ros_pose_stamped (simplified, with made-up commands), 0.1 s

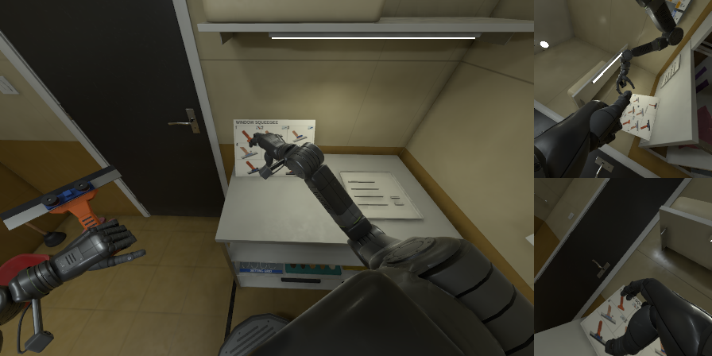R 515 -268 1107, 56 5 -82, 82 7 57, 80, tips 15 -1 124, 24 94 126, 7 94 126, -10 40 66, -21 39 60. L 429 154 1041, 49 -56 -67, 7 79 -61, 0, tips 69 -93 79, 22 -47 75, 5 -40 69, -12 -40 70, -29 -50 79. Base. Head -29 44. Camera 63 -46 1490, 62 -35 -70, -49 -87 0
right_pose: {position: {x: 0.5153, y: -0.2678, z: 1.1067}, orientation: {x: 0.647, y: 0.702, z: 0.220, w: 0.200}}
right_gripper: {position: 0.0799}
right_thumb: {thumb_x: 0.0149, thumb_y: -0.0006, thumb_z: 0.1243}
right_index: {index_x: 0.0239, index_y: 0.0942, index_z: 0.1257}
right_middle: {middle_x: 0.0068, middle_y: 0.0944, middle_z: 0.1256}
right_ring: {ring_x: -0.0099, ring_y: 0.0399, ring_z: 0.0661}
right_little: {little_x: -0.0215, little_y: 0.0388, little_z: 0.0596}
left_pose: {position: {x: 0.4290, y: 0.1539, z: 1.0411}, orientation: {x: -0.050, y: 0.912, z: -0.322, w: 0.248}}
left_gripper: {position: 0.0000}
left_thumb: {thumb_x: 0.0688, thumb_y: -0.0934, thumb_z: 0.0794}
left_index: {index_x: 0.0219, index_y: -0.0467, index_z: 0.0748}
left_middle: {middle_x: 0.0049, middle_y: -0.0403, middle_z: 0.0692}
left_ring: {ring_x: -0.0115, ring_y: -0.0397, ring_z: 0.0696}
left_little: {little_x: -0.0288, little_y: -0.0500, little_z: 0.0788}
base: {forward: 0.0000, left: 0.0000, turn_left: 0.000}
head: {pan: -0.510, tilt: 0.773}

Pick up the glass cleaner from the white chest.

right_pose: {position: {x: 0.5150, y: -0.2636, z: 1.1081}, orientation: {x: 0.646, y: 0.703, z: 0.220, w: 0.200}}
right_thumb: {thumb_x: 0.0149, thumb_y: -0.0005, thumb_z: 0.1243}
right_index: {index_x: 0.0239, index_y: 0.0944, index_z: 0.1256}
right_middle: {middle_x: 0.0068, middle_y: 0.0946, middle_z: 0.1256}
right_ring: {ring_x: -0.0099, ring_y: 0.0399, ring_z: 0.0660}
right_little: {little_x: -0.0210, little_y: 0.0393, little_z: 0.0593}
left_pose: {position: {x: 0.4288, y: 0.1580, z: 1.0408}, orientation: {x: -0.049, y: 0.912, z: -0.320, w: 0.250}}
left_thumb: {thumb_x: 0.0645, thumb_y: -0.0959, thumb_z: 0.0796}
left_index: {index_x: 0.0220, index_y: -0.0460, index_z: 0.0710}
left_middle: {middle_x: 0.0052, middle_y: -0.0418, middle_z: 0.0647}
left_ring: {ring_x: -0.0116, ring_y: -0.0406, ring_z: 0.0665}
left_little: {little_x: -0.0288, little_y: -0.0498, little_z: 0.0772}
base: {forward: 0.0042, left: 0.0102, turn_left: 0.054}
head: {pan: -0.512, tilt: 0.771}
